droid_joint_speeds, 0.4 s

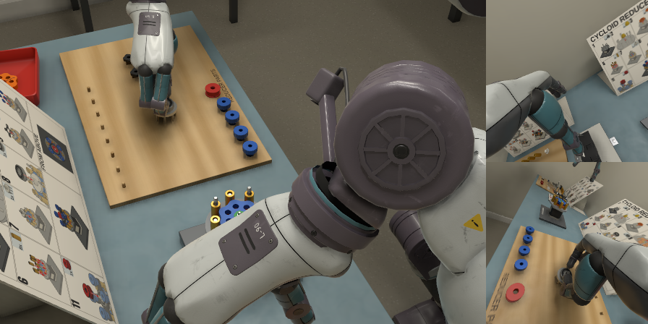R joints 137 76 -107 117 113 -47 -36, 640 -280 841, 3 8 -100, 41 91 8, 6, tips 24 39 133, 27 77 135, 9 55 92. L joints 112 56 -47 115 65 -98 47, 734 276 1047, 0 0 -100, -100 0 0, 119, tips 22 14 152, 30 -130 154, 6 -130 154. Torso joints 279. Camera 824 529 1538, -27 -65 -72, -93 37 1

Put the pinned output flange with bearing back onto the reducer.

[0.00, 0.00, 0.00, 0.00, 0.00, 0.00, 0.00, 1.00, 0.000, 0.014, -0.001, 0.003, -0.017, 0.000, 0.000, 0.000, 0.000, 0.00, 0.00, 0.00, 0.00, 0.00, 0.00, 0.00, 0.00, 0.000, 0.000, 0.000, 0.000, 0.000, 0.000, 0.000, 0.000, 0.000, 0.000]
